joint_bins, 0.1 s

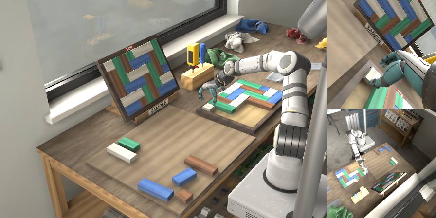R joints 69 47 48 88 -16 26 -32, 545 -253 62, 4 -1 -100, 100 4 4, 51, tips 13 8 105, 18 71 105, 3 71 105. Torso joints 481. Base. Camera -294 1040 959, 55 -65 -52, -78 -63 -3

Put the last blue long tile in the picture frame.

133 125 138 139 130 129 120 164 128 128 128 128 128 128 128 128 128 128 128 128 128
